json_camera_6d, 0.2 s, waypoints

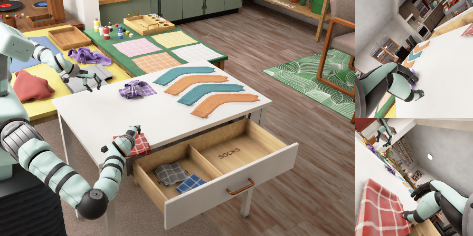R -175 84 1588, 15 35 92, 23 -92 31, 39, tips 13 14 104, 18 65 105, 4 65 105. L -393 -139 1822, 23 77 60, -92 37 -11, 23, tips 13 -22 105, 18 -57 105, 3 -57 105. Base. Camera 1853, 2 -84 -55
{"right": {"position": [-0.175, 0.084, 1.588], "rotation": [-0.961, -0.166, 0.220, 0.231, -0.921, 0.315], "gripper": 0.039, "thumb": [0.013, 0.014, 0.104], "index": [0.018, 0.065, 0.105], "middle": [0.004, 0.065, 0.105]}, "left": {"position": [-0.393, -0.139, 1.822], "rotation": [0.308, 0.524, -0.794, -0.922, 0.369, -0.114], "gripper": 0.023, "thumb": [0.013, -0.022, 0.105], "index": [0.018, -0.057, 0.105], "middle": [0.003, -0.057, 0.105]}, "base": [0.000, 0.000, 0.000]}

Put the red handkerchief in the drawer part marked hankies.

{"right": {"position": [-0.168, 0.094, 1.577], "rotation": [-0.990, -0.096, 0.101, 0.121, -0.950, 0.287], "gripper": 0.058, "thumb": [0.013, 0.004, 0.104], "index": [0.018, 0.074, 0.105], "middle": [0.004, 0.075, 0.105]}, "left": {"position": [-0.393, -0.139, 1.822], "rotation": [0.308, 0.525, -0.794, -0.922, 0.369, -0.114], "gripper": 0.022, "thumb": [0.013, -0.022, 0.105], "index": [0.018, -0.057, 0.105], "middle": [0.003, -0.058, 0.105]}, "base": [0.000, 0.000, 0.000]}
